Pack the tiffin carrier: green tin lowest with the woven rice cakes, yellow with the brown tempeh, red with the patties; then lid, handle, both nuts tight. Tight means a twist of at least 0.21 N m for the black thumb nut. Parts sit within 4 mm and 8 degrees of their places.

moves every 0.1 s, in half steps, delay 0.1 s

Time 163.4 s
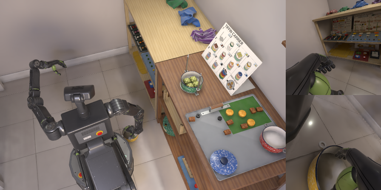C553 R453999558500600500422500563096t513497623i521611620m504613620r488618615l473613596e478944544 L331893613546589494453519414060t515491625i521415625m504416625r488415622l473413609e299887528

Rt502484495i500503499
R501500497t503483494i500503499m500506498
hold
Rt503483494
hold
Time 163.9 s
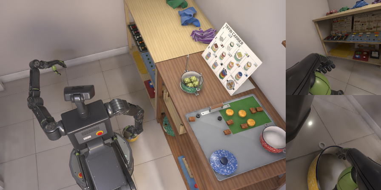C553 R453999558500600501422499563096t513492622i521616618m504612620r488617615l473613596e478944543 L331893613546589494453519414060t515491625i521415625m504416625r488415622l473413609e299887528

hold
R502488499
R502472499
R500454504
R498446501
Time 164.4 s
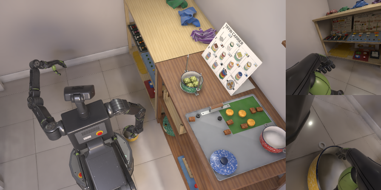C553 R453999558500600500422500563096t513491622i521615618m504612620r488617616l473613596e481941545 L331893613546589494453519414060t515491625i521415625m504416625r488415622l473413609e299887528

R499452503
R500466500
R500482500
hold
hold
